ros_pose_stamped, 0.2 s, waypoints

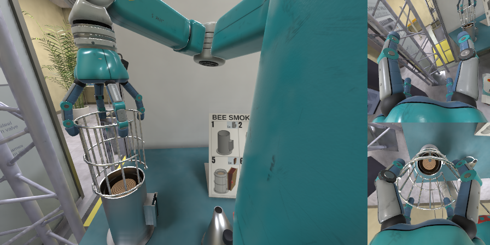R 374 -226 319, 1 0 -100, -96 28 -1, 110, tips 0 -64 124, 61 0 124, 0 60 123, -59 0 123. L 339 427 422, 56 -82 -14, -78 -57 26, 126, tips 0 73 123, 73 0 123, 0 -73 123, -73 0 123. Base. Head -60 20. Camera 122 -81 408, 47 -81 -34, -87 -50 0
right_pose: {position: {x: 0.3735, y: -0.2257, z: 0.3190}, orientation: {x: -0.600, y: 0.800, z: -0.002, w: 0.006}}
right_gripper: {position: 0.1101}
right_thumb: {thumb_x: 0.0000, thumb_y: -0.0635, thumb_z: 0.1239}
right_index: {index_x: 0.0609, index_y: 0.0000, index_z: 0.1235}
right_middle: {middle_x: 0.0000, middle_y: 0.0599, middle_z: 0.1235}
right_ring: {ring_x: -0.0595, ring_y: 0.0000, ring_z: 0.1235}
left_pose: {position: {x: 0.3388, y: 0.4275, z: 0.4216}, orientation: {x: 0.706, y: -0.262, z: 0.536, w: 0.381}}
left_gripper: {position: 0.1261}
left_thumb: {thumb_x: 0.0000, thumb_y: 0.0727, thumb_z: 0.1231}
left_index: {index_x: 0.0728, index_y: 0.0000, index_z: 0.1231}
left_middle: {middle_x: 0.0000, middle_y: -0.0728, middle_z: 0.1231}
left_ring: {ring_x: -0.0728, ring_y: 0.0000, ring_z: 0.1231}
base: {forward: 0.0000, left: 0.0000, turn_left: 0.000}
head: {pan: -1.048, tilt: 0.349}

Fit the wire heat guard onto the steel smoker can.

right_pose: {position: {x: 0.3742, y: -0.2257, z: 0.3088}, orientation: {x: -0.599, y: 0.801, z: -0.004, w: 0.008}}
right_gripper: {position: 0.0954}
right_thumb: {thumb_x: 0.0000, thumb_y: -0.0542, thumb_z: 0.1253}
right_index: {index_x: 0.0450, index_y: -0.0030, index_z: 0.1255}
right_middle: {middle_x: 0.0010, middle_y: 0.0450, middle_z: 0.1254}
right_ring: {ring_x: -0.0452, ring_y: -0.0030, ring_z: 0.1254}
left_pose: {position: {x: 0.3386, y: 0.4276, z: 0.4217}, orientation: {x: 0.706, y: -0.263, z: 0.536, w: 0.381}}
base: {forward: -0.0006, left: 0.0000, turn_left: 0.000}
head: {pan: -1.040, tilt: 0.349}
